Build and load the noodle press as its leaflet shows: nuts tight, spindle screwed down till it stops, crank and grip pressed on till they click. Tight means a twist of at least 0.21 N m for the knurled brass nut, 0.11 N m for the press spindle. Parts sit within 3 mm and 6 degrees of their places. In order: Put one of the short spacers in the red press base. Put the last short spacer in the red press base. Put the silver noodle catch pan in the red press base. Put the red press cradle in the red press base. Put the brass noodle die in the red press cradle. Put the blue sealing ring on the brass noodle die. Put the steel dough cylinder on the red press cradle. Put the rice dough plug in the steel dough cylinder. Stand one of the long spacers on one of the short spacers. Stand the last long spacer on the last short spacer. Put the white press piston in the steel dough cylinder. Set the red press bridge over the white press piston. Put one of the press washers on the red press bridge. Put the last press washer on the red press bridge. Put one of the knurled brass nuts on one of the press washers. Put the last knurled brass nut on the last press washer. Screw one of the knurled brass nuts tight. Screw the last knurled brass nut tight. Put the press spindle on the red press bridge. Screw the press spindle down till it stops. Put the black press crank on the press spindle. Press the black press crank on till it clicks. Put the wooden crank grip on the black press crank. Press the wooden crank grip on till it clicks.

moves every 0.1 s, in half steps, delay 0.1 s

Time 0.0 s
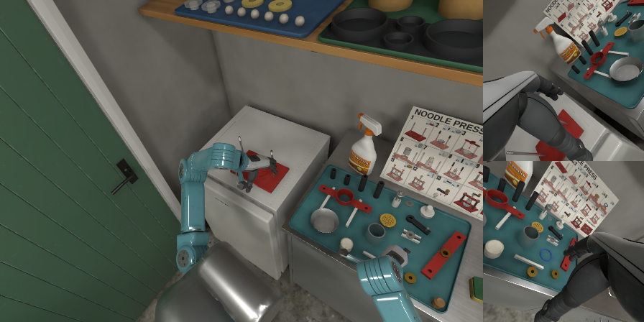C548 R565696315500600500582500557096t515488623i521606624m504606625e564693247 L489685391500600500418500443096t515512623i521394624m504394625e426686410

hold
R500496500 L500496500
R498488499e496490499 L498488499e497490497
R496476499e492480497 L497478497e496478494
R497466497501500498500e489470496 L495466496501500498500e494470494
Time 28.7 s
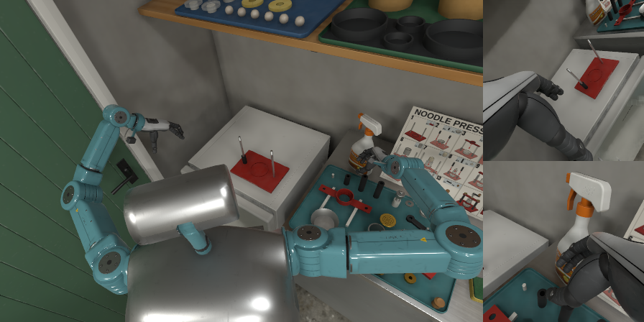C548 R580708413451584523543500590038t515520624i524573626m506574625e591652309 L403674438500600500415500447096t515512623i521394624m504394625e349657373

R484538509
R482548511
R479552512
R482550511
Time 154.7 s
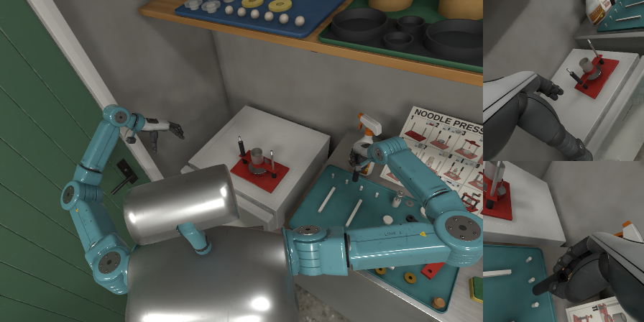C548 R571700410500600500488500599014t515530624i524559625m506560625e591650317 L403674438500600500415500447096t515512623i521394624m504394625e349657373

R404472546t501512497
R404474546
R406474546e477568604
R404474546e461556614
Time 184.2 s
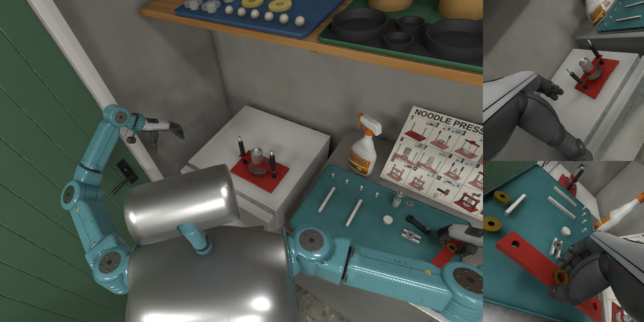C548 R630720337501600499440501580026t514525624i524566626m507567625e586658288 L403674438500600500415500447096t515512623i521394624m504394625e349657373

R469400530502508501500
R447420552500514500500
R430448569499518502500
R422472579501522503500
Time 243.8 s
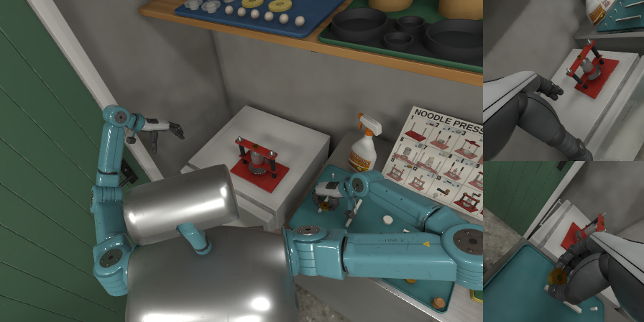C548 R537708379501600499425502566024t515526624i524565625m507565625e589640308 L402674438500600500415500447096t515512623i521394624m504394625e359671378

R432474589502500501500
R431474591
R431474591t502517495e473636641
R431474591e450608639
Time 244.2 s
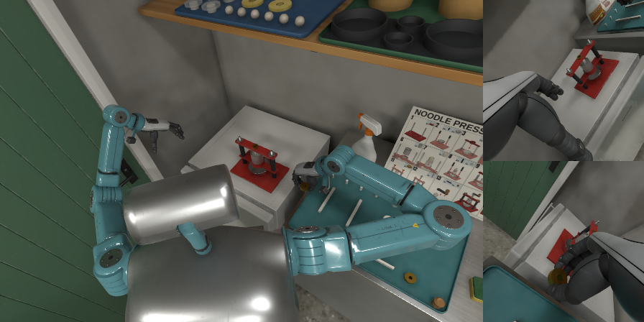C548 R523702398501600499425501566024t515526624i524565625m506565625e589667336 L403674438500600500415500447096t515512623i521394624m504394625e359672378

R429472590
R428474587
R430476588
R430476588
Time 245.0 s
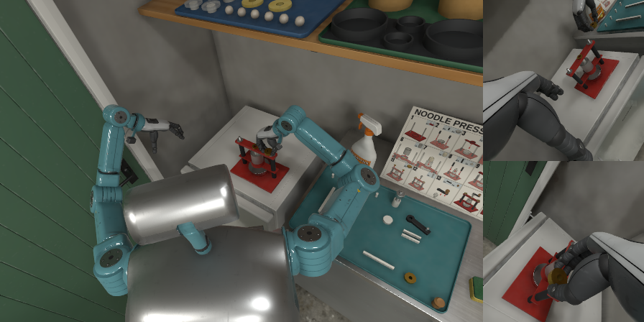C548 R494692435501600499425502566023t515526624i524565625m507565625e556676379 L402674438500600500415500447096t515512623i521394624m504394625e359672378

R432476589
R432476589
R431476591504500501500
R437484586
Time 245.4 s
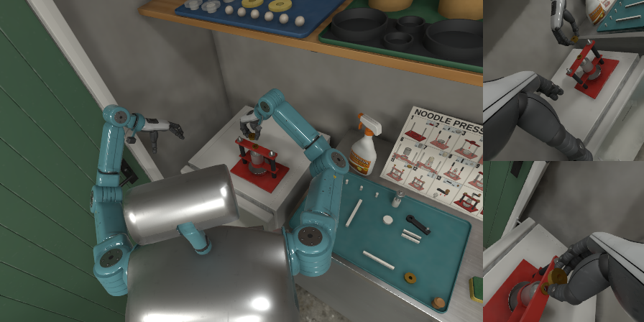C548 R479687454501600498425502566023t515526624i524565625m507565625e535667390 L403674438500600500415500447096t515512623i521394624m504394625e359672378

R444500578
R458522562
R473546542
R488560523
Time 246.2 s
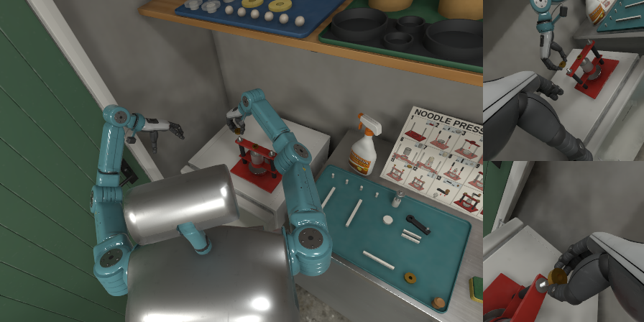C548 R467700470500600500425500566023t515526624i524565625m507565625e516666393 L403674438500600500415500447096t515512623i521394624m504394625e359672378

R502508501
hold
hold
hold
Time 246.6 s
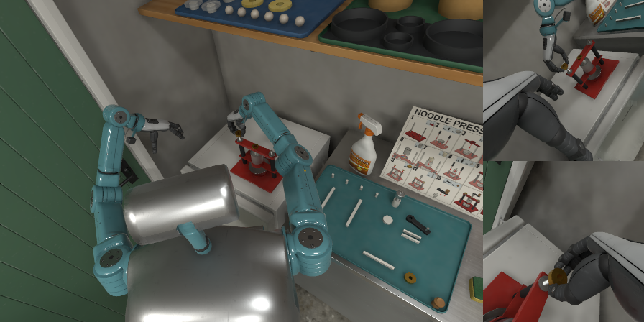C548 R467701470500600500425500566023t515526624i524565625m507565625e516667392 L402674438500600500415500447096t515512623i521394624m504394625e359672378

R500500500
R499504497502500501500
R499506497
R498508499
R498508499
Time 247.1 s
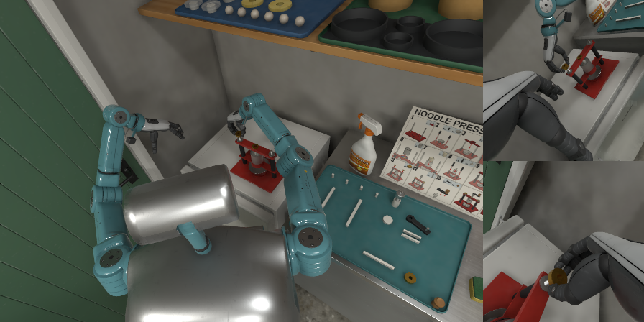C548 R467702470500600501425499566023t515526624i524565625m507565625e517668392 L403674438500600500415500447096t515512623i521394624m504394625e359672378

R498510499
R500510500
R500510500
R500508500
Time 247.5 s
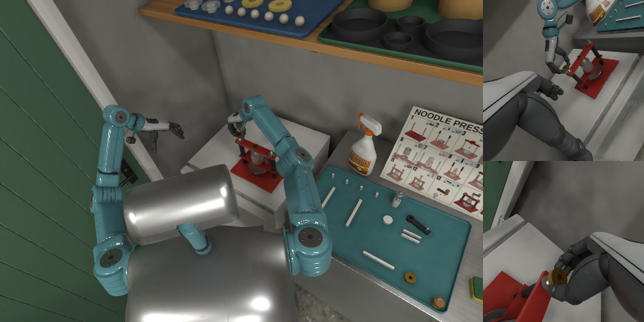C548 R467704470500600501425500566023t515526624i524565625m507565625e517670392 L403674438500600500415500447096t515512623i521394624m504394625e359672378

R500508500
R500508500
R500508500
R500508500
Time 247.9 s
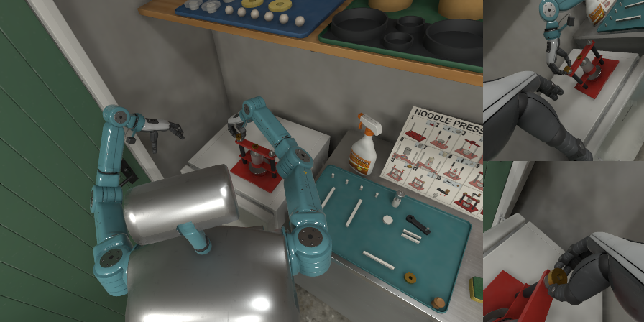C548 R467706470500600501425500566023t515526624i524565625m507565625e517670392 L402674438500600500415500447096t515512623i521394624m504394625e359672378

R500508500
R500506500
hold
hold
R500500500
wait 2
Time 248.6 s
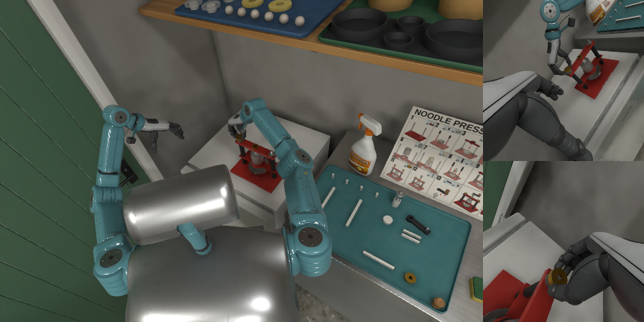C548 R467707470500600501425499566023t515526624i524565625m506565625e517671392 L402674438500600500415500447096t515512623i521394624m504394625e359672378

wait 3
R500502500500514500500
R500502500500530500500
R500502500500538500500
R500502500500540500500
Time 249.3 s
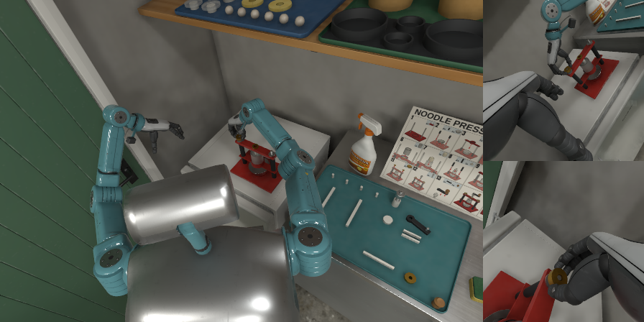C548 R467707470500600501435499576023t515526624i524565625m507565625e520673391 L403674438500600500415500447096t515512623i521394624m504394625e359672378

R500502500500538500500
R500502500500538500500
R500502500500538500500
R500502500500538500500
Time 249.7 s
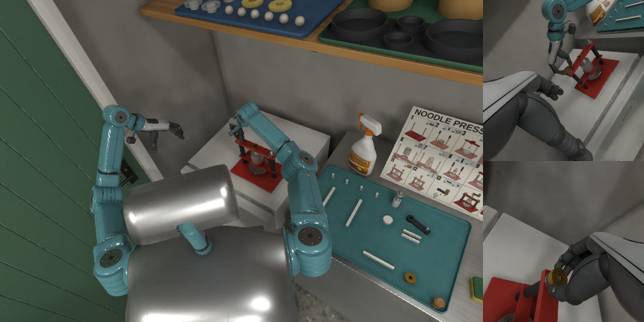C548 R467707470500600501458499591023t515526624i524565625m507565625e520674391 L402674438500600500415500447096t515512623i521394624m504394625e359672378

R500502500500538500500
R500502500500540500500
R500502500498540499500
R500502500498538499500
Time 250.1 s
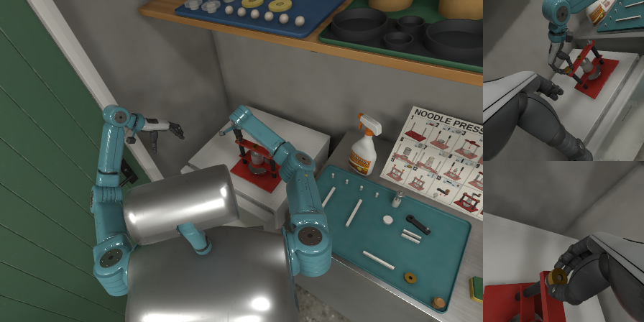C548 R467707470500600501485499599023t515526624i524565625m507565625e517674391 L402674438500600500415500447096t515512623i521394624m504394625e359672378

R500502500500538500500
R500502500500538500500
R500502500500538500500
R500502500501538498500
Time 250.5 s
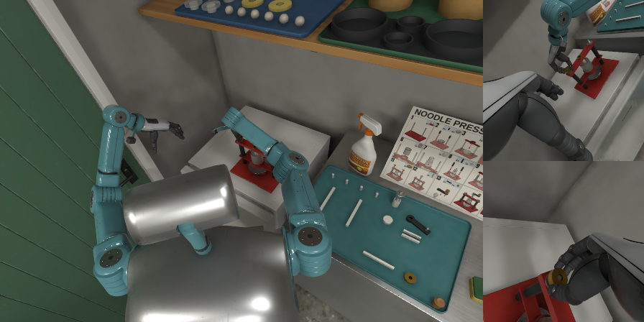C548 R467707470500600500513500599023t515526624i524565625m507565625e511673391 L403674438500600500415500447096t515512623i521394624m504394625e359672378

R500502500501538498500e464480500
R500502500498538499500
R500502500498538499500e458470498
R500502500500536500500
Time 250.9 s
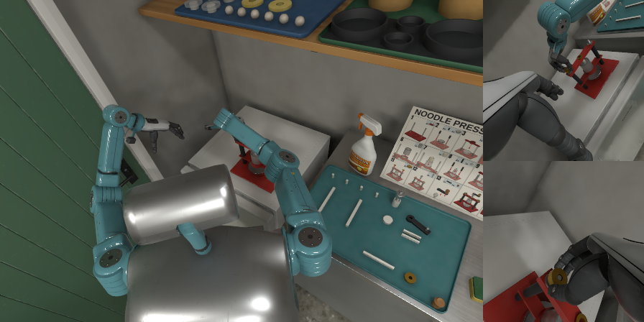C548 R467707470501600500539500592023t515526624i524565625m507565625e503668391 L402674437500600500415500447096t515512623i521394624m504394625e359672378

R500502500500524500500
Rt503516496i499492498m499492497
hold
hold
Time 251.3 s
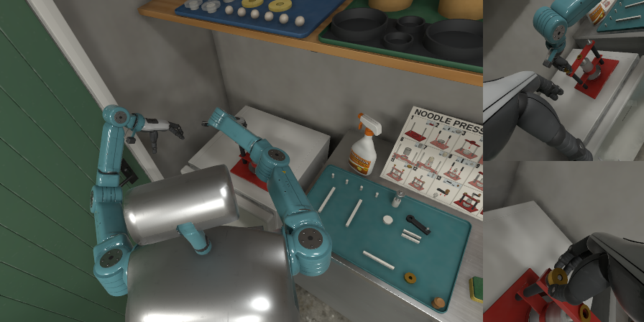C548 R467707470501600500552500585023t515526624i524565625m506565625e499666391 L402674438500600500415500447096t515512623i521394624m504394625e359672378

Rt501508498i499496499m500496498
Rt499500500i499500500m501500500
Rt500499500i500501500m501501500
Rt500499500i500502500m500502500
Rt500498500i500502500m500502500
Rt500497500i500503500m500503500
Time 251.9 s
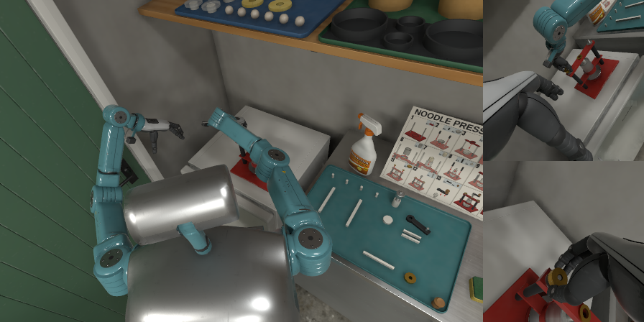C548 R467707469501600500552500585028t515524624i524567626m506567625e499667391 L402674438500600500415500447096t515512623i521394624m504394625e359672378

Rt500492500i500509500m500509500
Ri500509500m500509500
hold
hold
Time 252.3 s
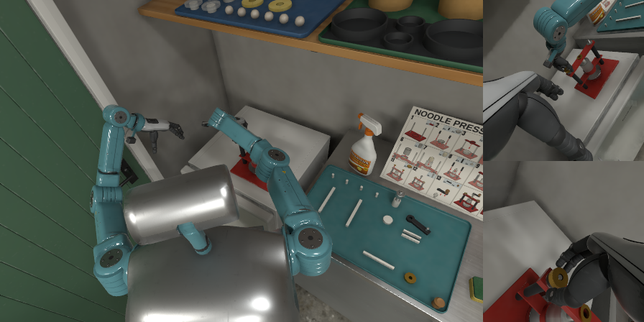C548 R467707469501600500552500586043t515517624i524576626m506576625e499667391 L402674438500600500415500447096t515512623i521394624m504394625e359672378

hold
hold
R500496500
R500488500e504486501
R503474499e507474504
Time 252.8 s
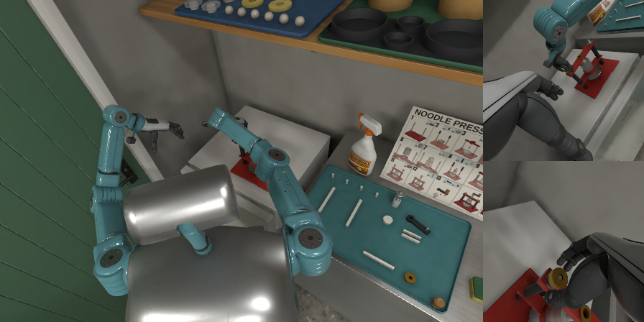C548 R467707470501600500552500586046t515516624i524577626m506577625e500666391 L402674438500600500415500447096t515512623i521394624m504394625e359672378

R503456497500498500500e513468505
R513452486500494500500e544474509
R531466466500486500500e591490512
R546480450500480500500e618510506
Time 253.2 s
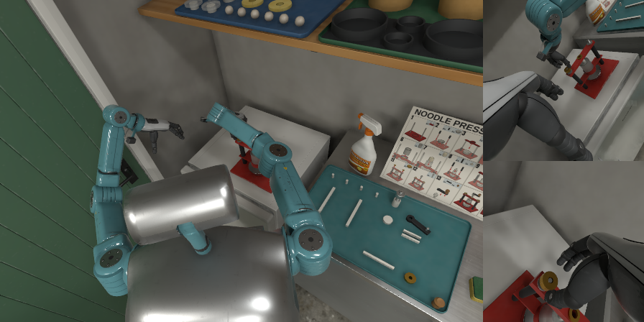C548 R469698468501600500549499587046t515516624i524577626m506577625e509661393 L402674438500600500415500447096t515512623i521394624m504394625e359672378

R563494433497474501500
R573502421497470501500
R578508414498468499500
R579508411498466499500
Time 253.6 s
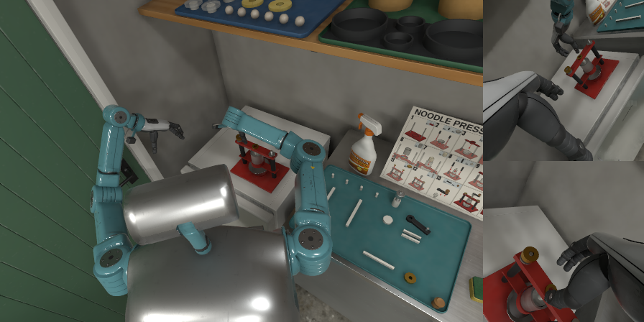C548 R482697453501600501531499595046t515516624i524577626m506577625e538667389 L402674438500600500415500447096t515512623i521394624m504394625e359672378

R580508413497466501500e627514444
R580510413497466501500
R578510413498466499500
R578508413498466499500
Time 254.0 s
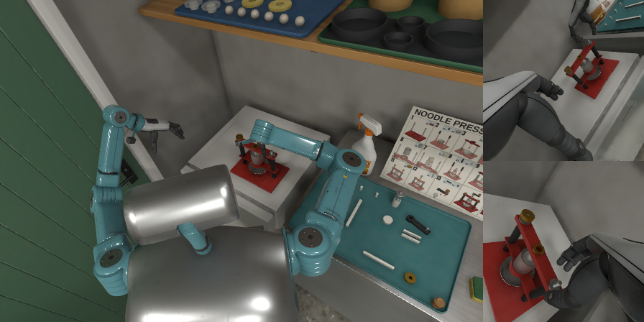C548 R498699435500600501507499600046t515516624i524577626m506577625e563669376 L403674438500600500415500447096t515512623i521394624m504394625e359672378

R578508414498466499500
R580508415497466501500
R580508415497466501500
R578506413498466499500
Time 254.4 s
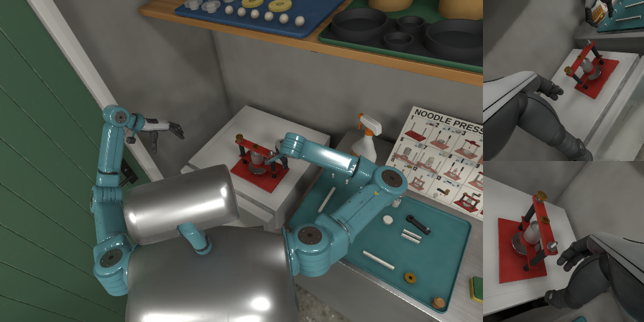C548 R515701417500600501483499599046t515516624i524577626m506577625e583667352 L402674438500600500415500447096t515512623i521394624m504394625e359672378

R578506413498466499500
R578508414498466499500
R580508415497466501500
R580508415497466501500
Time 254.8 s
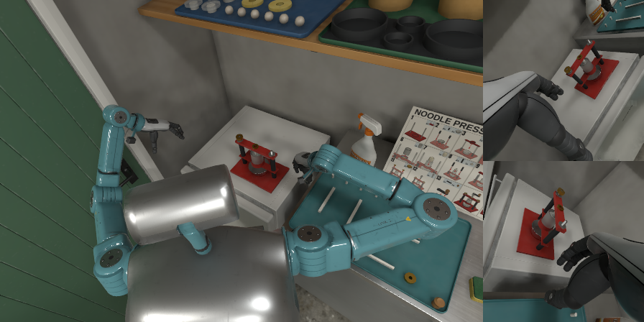C548 R531702399501600500460500592046t515516624i524577626m506577625e592656321 L403674438500600500415500447096t515512623i521394624m504394625e359672378

R580508415500466500500
R580508415500466500500
R582506416500466500500e470476390
R582506416500466500500e469498405
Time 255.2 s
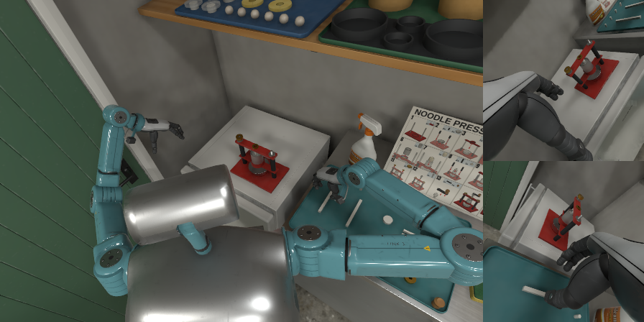C548 R547704381501600500439500579046t515516624i524577626m506577625e587645295 L402674438500600500415500447096t515512623i521394624m504394625e359672378

R580508415499466502500e470510420
R578508414497466501500
R578508414498466499500
R580508415498466499500
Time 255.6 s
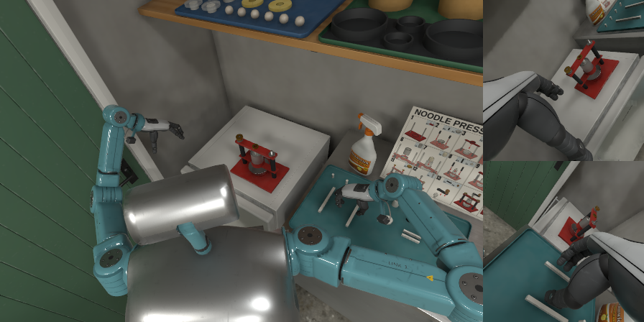C548 R563705364500600501422499562046t515516624i524577626m506577625e581648280 L402674438500600500415500447096t515512623i521394624m504394625e359672378

R580508413498464499500
R580508413498464499500
R580508413498466499500
R580510415499466497500
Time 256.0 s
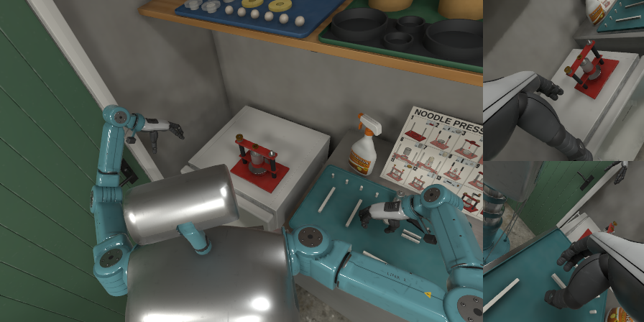C548 R579707346499600501409499541046t515516624i524577626m506577625e577650274 L402674438500600500415500447096t515512623i521394624m504394625e359672378

R580516415499466497500
R576528420498468499500
R559552438496474499500
R539572459497482497500
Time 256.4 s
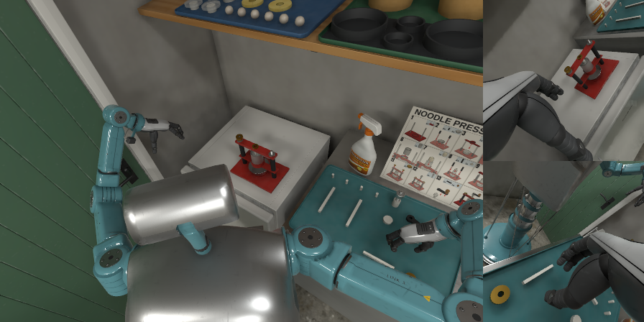C548 R594712329499600501402499520046t515516624i524577626m506577625e578652274 L402674438500600500415500447096t515512623i521394624m504394625e359672378

R520574477
R509562492
R503544499
R500526500
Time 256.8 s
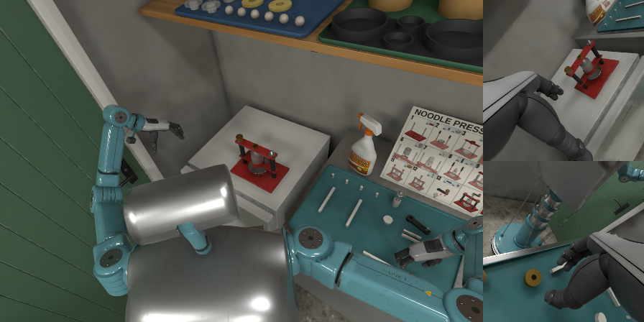C548 R598726325500600500401500514046t515516624i524577626m506577625e580656276 L402674438500600500415500447096t515512623i521394624m504394625e359672378

R500512500
hold
hold
hold
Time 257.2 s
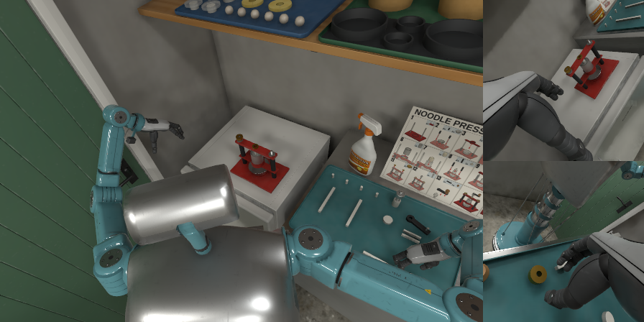C548 R598728325500600500401500514046t515516624i524577626m506577625e580656277 L402674438500600500415500447096t515512623i521394624m504394625e359672378

R499502496
R498504493
R498508487
R496512482
R495518477
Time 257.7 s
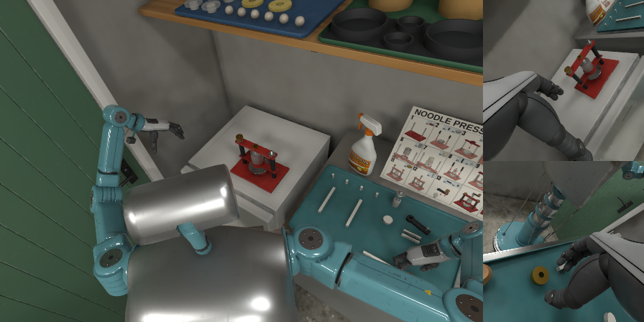C548 R598729323500600500401500514046t515516624i524577626m506577625e579656275 L402674438500600500415500447096t515512623i521394624m504394625e359672378

R497524478499500502500
R499526485
R498526493
R499518497
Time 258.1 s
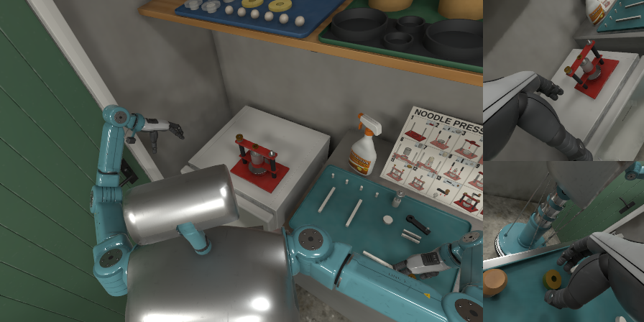C548 R597734319500600500401500514046t515516624i524577626m506577625e578658274 L403674438500600500415500447096t515512623i521394624m504394625e359672378

R500512500
hold
R500502500
hold
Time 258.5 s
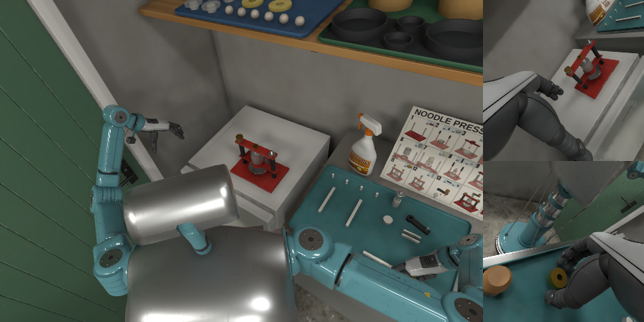C548 R597736319500600500401500514046t515516624i524577626m506577625e579658275 L402674438500600500415500447096t515512623i521394624m504394625e359672378

hold
Rt500506500i500494500m500495500
hold
Ri500494500m500495500
Rt500504500i500494500m500495500
Rt500504500i500494500m500495500
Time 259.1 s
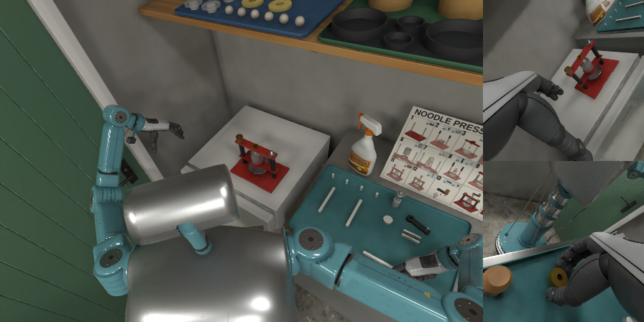C548 R597736319500600500401500514034t515522624i524571626m506572625e579658275 L402674438500600500415500447096t515512623i521394624m504394625e359672378

Rt500504500i500494500m500495500
Rt500504500i500493500m500495500
Rt500499500i500499500m500495500
Rt500501500i499497499m500499500
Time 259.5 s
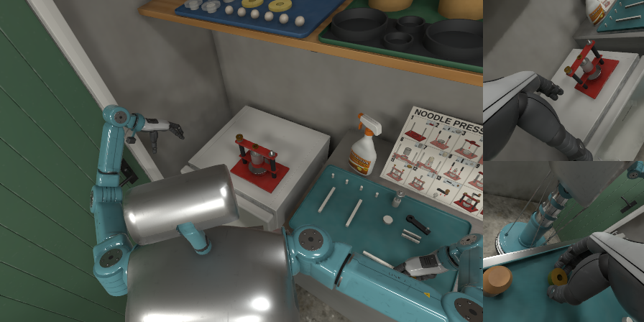C548 R597736319499600500401500514027t515524625i525565626m506566626e579658275 L402674438500600500415500447096t515512623i521394624m504394625e359672378

Rt500508498i499495498m500498498
Rt501515497i499492498m500496498
Rt501514497i499493498
R500496500
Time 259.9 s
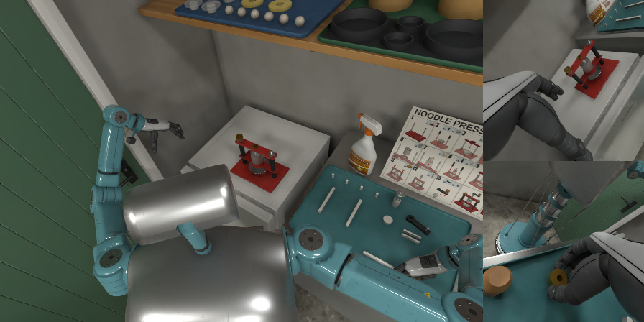C548 R597736319500600500401500514025t515525624i524565626m506565625e579658275 L403674438500600500415500447096t515512623i521394624m504394625e359672378

R500488500
R497478503
R494466506
R482460521500502500500
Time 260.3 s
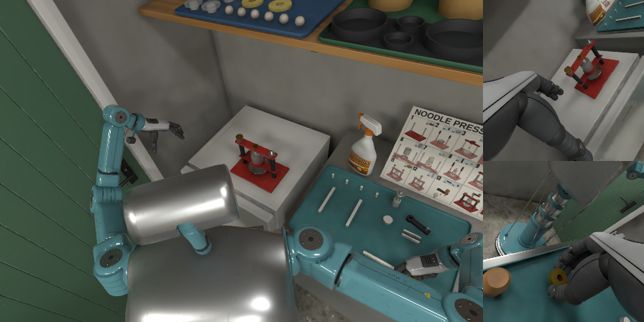C548 R597733320500600500401500514025t515525624i524565626m506565625e578657274 L403674438500600500415500447096t515512623i521394624m504394625e359672378

R467464542500506500500t502513497i499492498m500495498
R451470564500508500500t502515497i498491498m500494498
R439474579500508500500t502516496
R432476587500510500500i498490497
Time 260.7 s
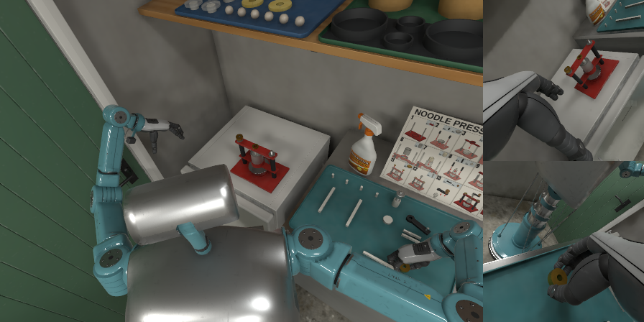C548 R589726329500600499402500518024t515525624i524565626m507565625e578654275 L402674438500600500415500447096t515512623i521394624m504394625e359672378

R430478588502512501500e515506524
R430478588502512501500
R431476591502510501500
R431476591501510503500
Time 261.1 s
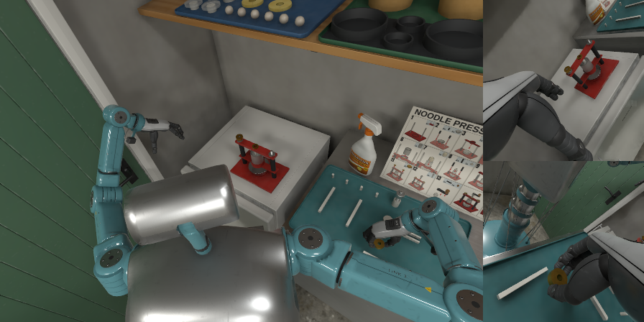C548 R574721348501600499403501526024t515525624i524565626m507565625e583654281 L402674438500600500415500447096t515512623i521394624m504394625e359672378

R429476590501512503500
R429478590502512501500
R429478590502512501500
R429478590502510501500
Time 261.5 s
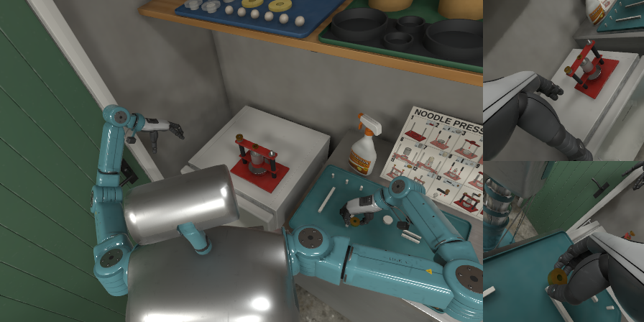C548 R560717367500600500406500533024t515525624i524565626m507565625e588655295 L402674438500600500415500447096t515512623i521394624m504394625e359672378

R431476591502510501500
R431476591502512501500
R430476588502512501500
R430478588500512500500
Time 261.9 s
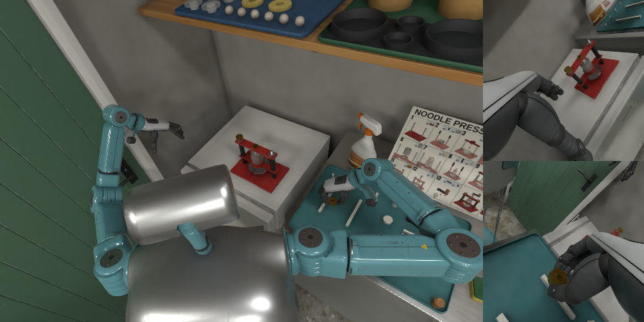C548 R545712385500600500409500541024t515525624i524565626m507565625e592657315 L403674438500600500415500447096t515512623i521394624m504394625e359672378

R429478590500512500500
R431476591502512501500
R432476589502510501500e480506603
R432476589502510501500
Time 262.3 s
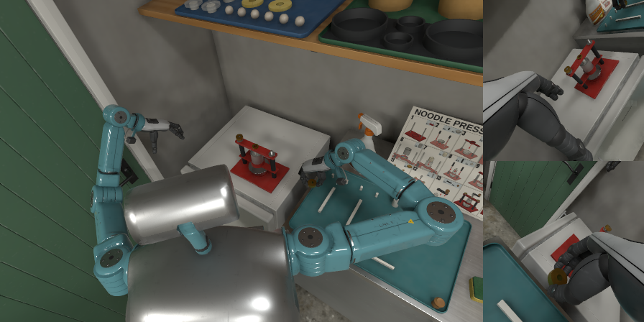C548 R530707404500600499412500548024t515525624i524565626m507565625e589660337 L403674438500600500415500447096t515512623i521394624m504394625e359672378

R431476591502512501500
R430478588502512501500
R432478589503512499500
R434478587503510499500
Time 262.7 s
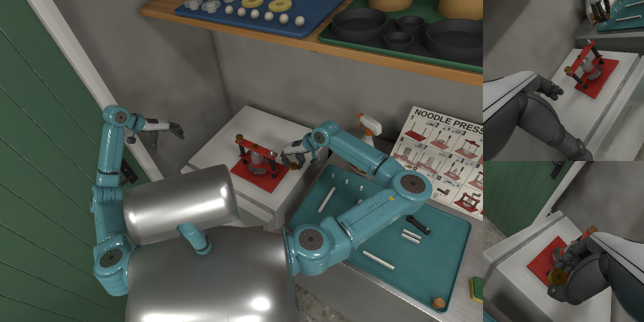C548 R516702423499600500416500555024t515525624i524565626m507565625e580660358 L403674438500600500415500447096t515512623i521394624m504394625e359672378

R438478582500510500500e439486579
R446484572500510500500
R457496557503508499500
R472508539
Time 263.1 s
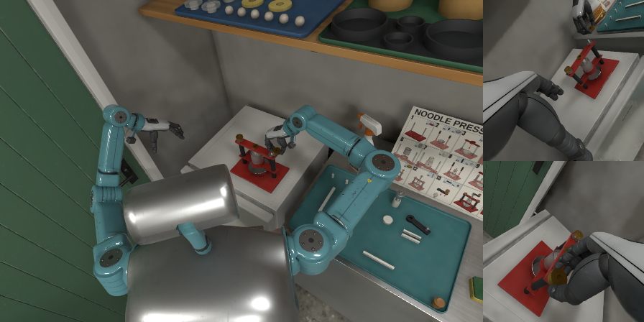C548 R503699439500600499420500561024t515525624i524565626m507565625e568658373 L402674438500600500415500447096t515512623i521394624m504394625e359671378

R487514519502502501500
R497514508
hold
hold
